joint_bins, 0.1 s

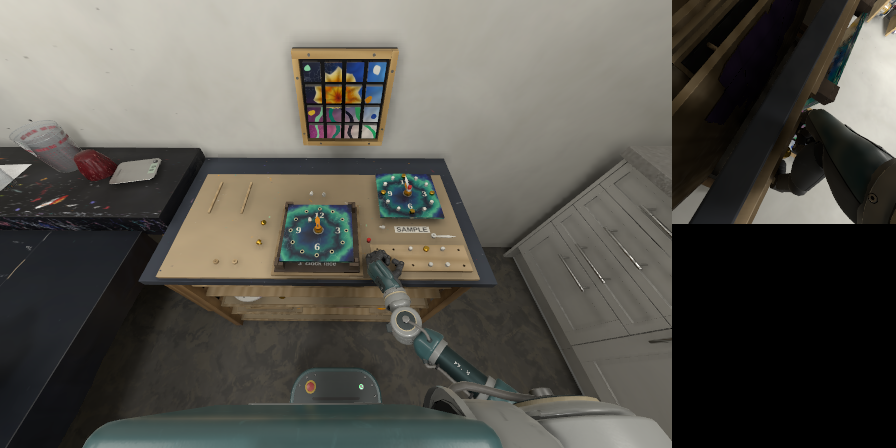R joints -13 39 -37 112 -74 -34 18, 458 -166 831, 87 -46 -18, 47 88 0, 19, tips 17 23 106, 17 70 107, 6 43 74, -10 40 66, -22 39 59. Torso joints 742. Base. Head 0 54. Camera 124 -4 1454, 59 0 -81, 0 -100 0

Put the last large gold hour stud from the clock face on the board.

128 128 128 129 130 128 126 51 128 128 128 128 128 128 128 128 128 128 128 128 128 128 128 128 128 128 128 128 128
